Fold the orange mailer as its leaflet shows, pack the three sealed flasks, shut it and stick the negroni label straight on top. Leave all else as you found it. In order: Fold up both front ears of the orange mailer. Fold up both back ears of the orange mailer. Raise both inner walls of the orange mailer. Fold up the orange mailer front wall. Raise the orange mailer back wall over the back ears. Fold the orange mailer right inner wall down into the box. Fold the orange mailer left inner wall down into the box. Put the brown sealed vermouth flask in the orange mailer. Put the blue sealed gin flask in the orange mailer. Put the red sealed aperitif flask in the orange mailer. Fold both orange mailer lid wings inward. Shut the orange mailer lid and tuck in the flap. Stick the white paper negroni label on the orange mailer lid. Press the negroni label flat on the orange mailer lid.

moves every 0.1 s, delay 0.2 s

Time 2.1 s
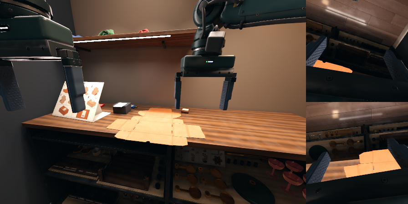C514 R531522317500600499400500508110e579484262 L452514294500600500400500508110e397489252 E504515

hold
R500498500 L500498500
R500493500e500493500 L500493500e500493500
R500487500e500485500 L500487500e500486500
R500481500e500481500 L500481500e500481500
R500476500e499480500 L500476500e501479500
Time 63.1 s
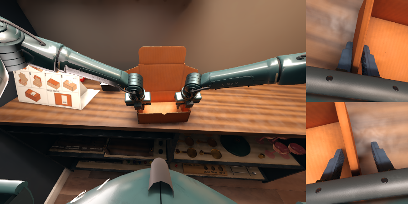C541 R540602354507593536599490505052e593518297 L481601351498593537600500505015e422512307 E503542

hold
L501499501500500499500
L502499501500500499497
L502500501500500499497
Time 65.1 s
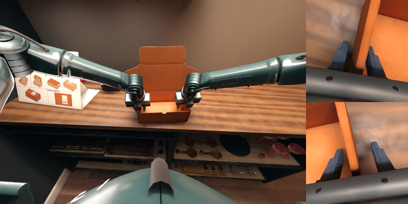C541 R541602355509593536599488505052e593518298 L480603351493594533600506503036e422516309 E503542

R503522502 L496522504505499506500
R502522502
hold
R500515503504501502500 L499516505506498500500
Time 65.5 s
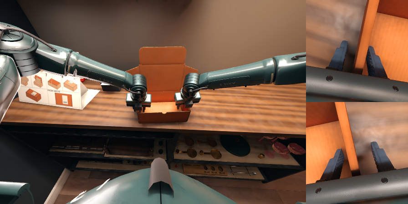C541 R541603355510593534599488505052e592519299 L479603351489594532599511503036e424516310 E503542

R498509503504501506500 L502510505506498496516
R497504503505501508500 L503505505507498494500
R496500503505501508500 L503501505507499494500
L502501504505499496500
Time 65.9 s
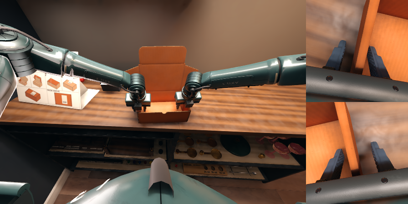C541 R540602354501594535600497504052e595519296 L480602350497594534600502504052e421516308 E503542

R499502502
hold
hold
R500503501
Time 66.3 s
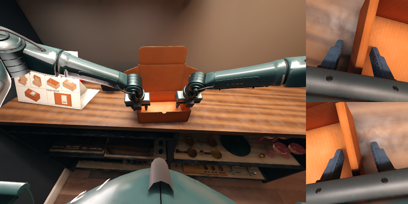C541 R539602354499593537600500504052e597520295 L481602350499593536600499504052e419516308 E503542

R500499500e499494500 L499500502e503495501
R500492500e499486500 L499492501e503487501
R499483500e500481500 L500483501e501481501
R499476500e501477499 L500476500e500477500
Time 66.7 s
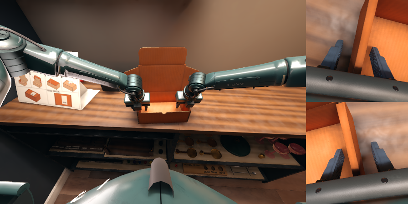C541 R539602354499593537600499504052e596519295 L481603350498593537600500505052e419515307 E503542

R500474500e501476499 L500474500e499476499
R500477500e501477499 L500477500e500478499
R500481500e501480500 L500481500e500481500
R500481500e501480500 L500481500e500480500
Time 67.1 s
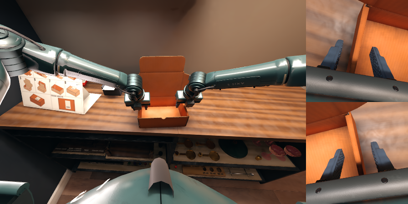C541 R539601354499593537600499504052e597518295 L481601351498593537600500505052e419515307 E503542

R500480500e500480500 L500480500e500480500
R500483500e500481500 L500483500e501482501
R500490500e499485501 L500490500e502486502
hold
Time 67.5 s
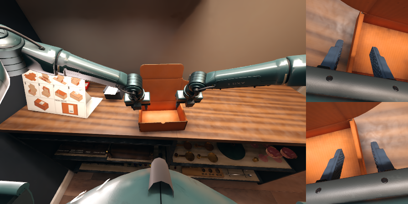C541 R539601354499593538600499504052e597520295 L481602351498593537600500505052e419516307 E503542

hold
hold
R500499500
hold
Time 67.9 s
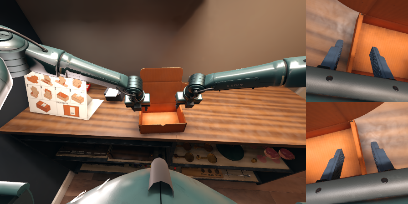C541 R539603354499593537600499504052e596519295 L481603350498593537600500505052e420516307 E503542

R503494500500497499536 L498493498500500500488
R511482501499492496500 L492477493498501500500
R523477501499485492500 L484468484496501500500
R537488502498475487500 L474477472493502500500
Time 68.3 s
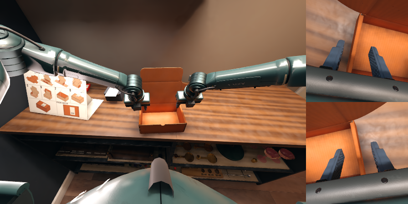C541 R541599354499593537599497510061e598517293 L479598349498593536600500504040e417513305 E503542

R546502505497468483500 L466488465491503501500
R549507508497466482500e521512487 L463492463490503501500e462494475
R549507509496465482500 L462492462489502501500e462496472
R549508510495465482500 L462492461489502501500e462501470
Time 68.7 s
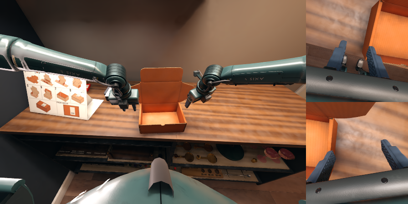C541 R562598357505594534579475557088e607519287 L464590333499597523600501500040e401509296 E503542

R546508512495465482500e510512494 L462493461489503500500
R544508514494465482500e508515496 L462492462489503500500e460517465
R545509515493465482500 L465492464490502500500e465522466
R543509516493464483500 L471494471492502501500
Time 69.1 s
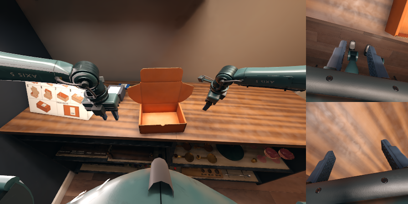C541 R580601362512594531538466586088e611524284 L449587318500600509600500497040e384513281 E503542

R542509516492464483500 L480496480494502501500
R542509517491465483500 L491499491
R540509517490465484500 L498500498
R539509517490465484500
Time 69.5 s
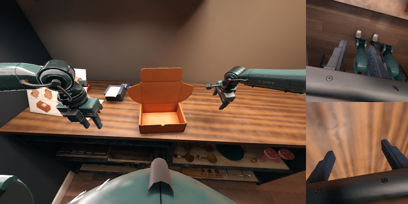C541 R599605369519594529480475595088e611528286 L441585309500600500600500494040e376518272 E503542

R537508515490467485500
R529506512492473488500
R520504509495481492500
R509502504498491496500
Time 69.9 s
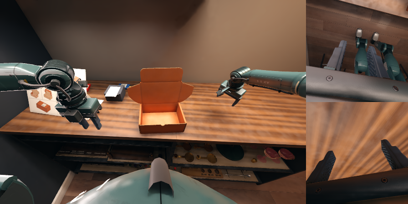C541 R615608376526593526435497576088e607533290 L441585309500600500600500494040e376518272 E503542

hold
R500500500
hold
hold
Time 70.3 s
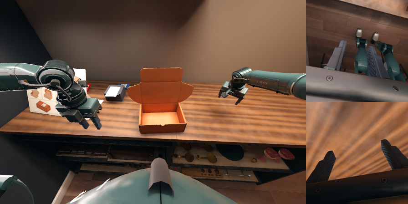C541 R617609377527593527429500571088e606534290 L441585309500600500600500494040e376518272 E503542

hold
hold
L499500499
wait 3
B500499501
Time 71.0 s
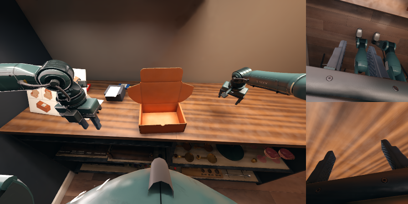C541 R617609377527593527429500571088e606534291 L441585309500600500600500494040e376518272 E503542

B500495507
B501490517
B502484526
B504479535
B505474542
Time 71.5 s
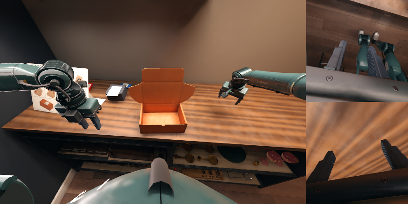C541 R617609377527593527429500571088e607534291 L441585309500600500600500494040e376518272 E503542

B505471548
B506468553
B506466557
B506465558
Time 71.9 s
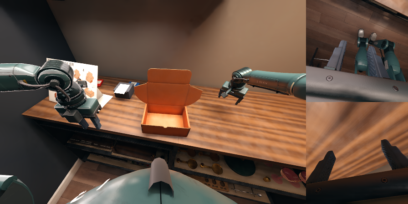C541 R617609377527593527429500571088e606534291 L441585309500600500600500494040e376518272 E503542

B507466557
B507467556
B506469553
B505471547
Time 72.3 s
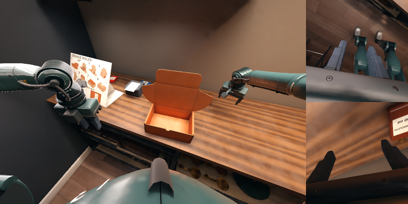C541 R617609377527593527429500571088e606534288 L440585309500600500600500494040e375518274 E503542

B504475540
B503480533
B502485525
B502491516
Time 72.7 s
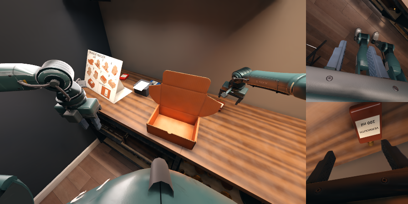C541 R617609377527593527429500571088e606534289 L440585309500600500600500494040e375518273 E503542

R500499500
hold
L499500500
hold
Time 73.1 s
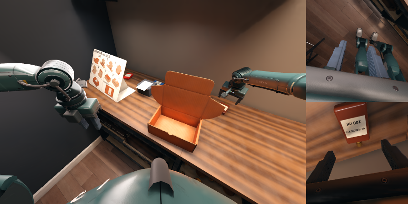C541 R617609377527593527429500571088e606534290 L441585309500600500600500494040e376518272 E503542

hold
hold
hold
R498514499500501500500
R496529497500502500500
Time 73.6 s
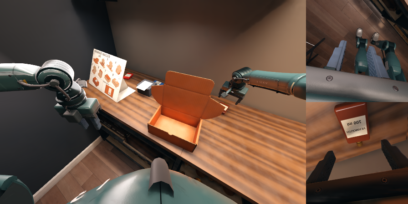C541 R617609377527593527429500571088e606534290 L440585309500600500600500494040e376518272 E503542

R497536498
R499533500500501500500
R500524500
R499514500
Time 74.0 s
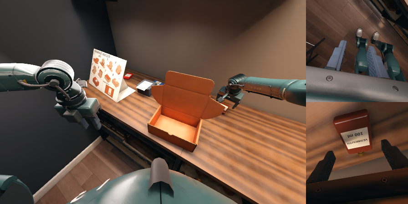C541 R616621376527593526431500572088e604541293 L440585309500600500600500494040e376518272 E503542

R500506500
hold
hold
R500499500500500500472
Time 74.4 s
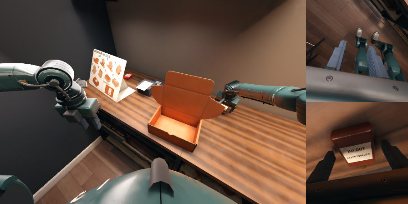C541 R616627376527593526431500572088e603544293 L440585309500600500600500494040e376518272 E503542

hold
R500500500
hold
hold
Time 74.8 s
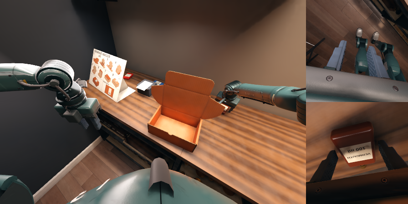C541 R616626376527593526431500572070e603544293 L440585309500600500600500494040e376518272 E503542

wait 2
R500500500500500500496
R500498500
R500488500
R500476500
R500463500
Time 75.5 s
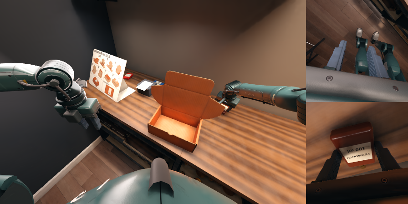C541 R616624376527593526431500572064e603542293 L440585309500600500600500494040e376518272 E503542

R499457500
R500471500
R500490500
hold
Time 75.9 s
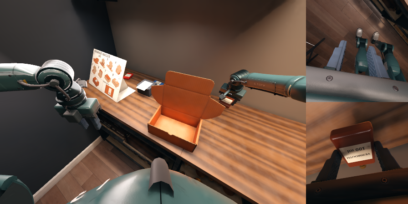C541 R616609376527593526431500572064e607534291 L440585309500600500600500494040e376518272 E503542

hold
R504505479
R507510457
R506509448500499501500e537497459
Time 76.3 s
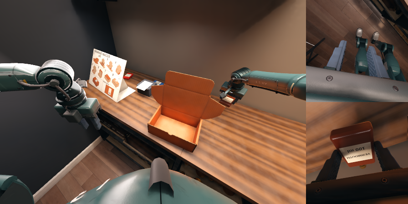C541 R617610372528593526431501572064e610533287 L440585309500600500600500494040e376518271 E503542

R500506448e532499458
R492503449e528503457
R485499451500499500500e523507460
R479495453e517502465
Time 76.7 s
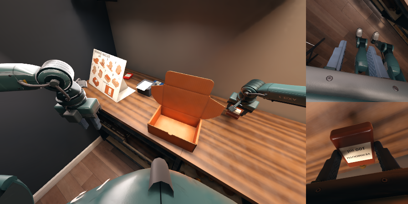C541 R617613350527593526430500572064e624533269 L440585309500600500600500494040e376518272 E503542

R475493455499498500500e512500471
R469491459499498500500
R466490462499498500500
R463489466499498500500
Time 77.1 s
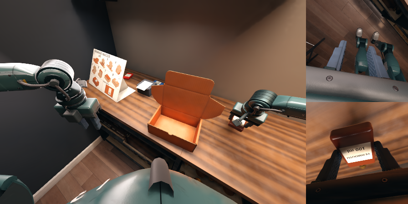C541 R606610330526593527428500570064e630534255 L440585309500600500600500494040e376518272 E503542

R460488470500497501500
R456487474500496501500
R454487478499496500500
R452488483499496500500e487489531
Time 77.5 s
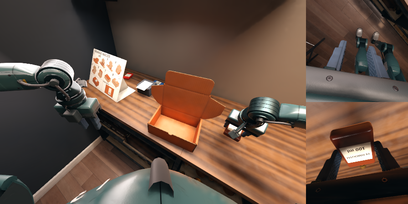C541 R589604317524593528425499566064e631534254 L440585309500600500600500494040e376518272 E503542

R451489489499495500500e482486539
R450490496500494500500e475486545
R449493503500493500500
R450495511500493500500
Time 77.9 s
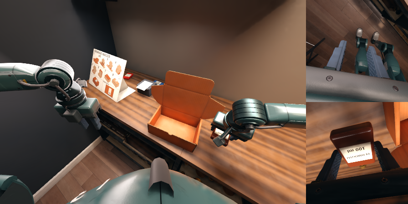C541 R567600312523593530421500561064e623528270 L440585309500600500600500494040e376518272 E503542

R451497519500493500500
R456501527500492500500
R461506531500492501500
R471517526501494501500e473506522
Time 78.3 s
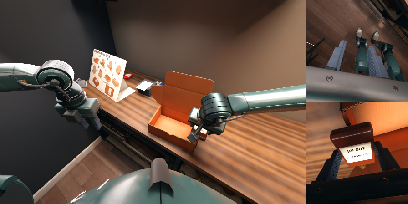C541 R546599319520593531414501552064e607526289 L440585309500600500600500494040e376518272 E503542

R482530517501496500500
R492538509501497500500
R499540503
R502537501
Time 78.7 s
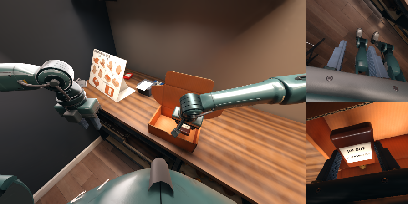C541 R537611327517593533411500546064e597532297 L440585309500600500600500494040e376518272 E503542

R501531500
R500521499
R501512499
R501505500
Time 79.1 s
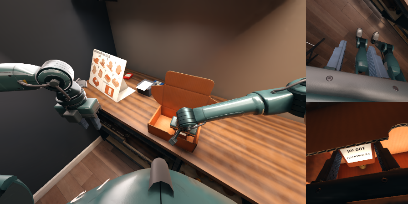C541 R537624327517593534411500545064e595540299 L440585309500600500600500494040e376518272 E503542

R500502500
R500501500
hold
R500501500500500500515 L497500499500500500540
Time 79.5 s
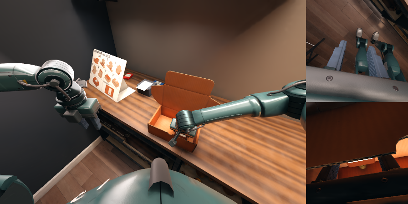C541 R537625327517593534411500545064e594541299 L440585309500600500600500494040e376518272 E503542

L481500491499503501540
R500497500 L463500482498505502540e478528464
R500477500 L455500478497505502536
R500457500500501501500 L454501478497506503500
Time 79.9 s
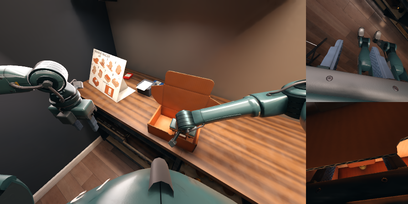C541 R537625327517593533411500545079e594540299 L432585305499600499600501491061e371524263 E503542

R501450499500503501500 L455500478497506503500
R503454497500506502461e508472492 L455500478496506503500
R507465494500517507500 L454500478496506503500
R511477491501529511500 L454500479497506503500
